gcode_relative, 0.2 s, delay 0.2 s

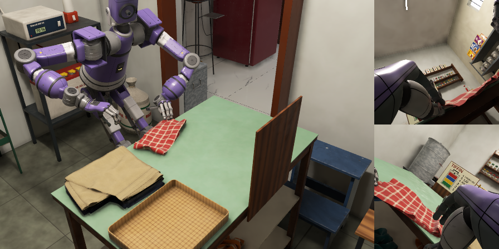R 399 -351 883, 45 21 -87, 78 37 50, 44, tips 14 17 124, 21 76 125, 4 76 125, -13 77 121. L 474 -86 805, 77 -53 -37, -30 21 -93, 0, tips 15 -42 125, 22 -53 126, 4 -50 126, -12 -47 122. Base. Camera 1591 -1178 1766, -56 63 -54, 75 66 -2

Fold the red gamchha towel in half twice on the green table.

T1 G91 G1 X0.0 Y0.0 Z0.0 A0.0 B0.0 C0.0 S44.3
T2 G91 G1 X0.8 Y0.9 Z4.6 A0.9 B1.3 C1.0 S0.0
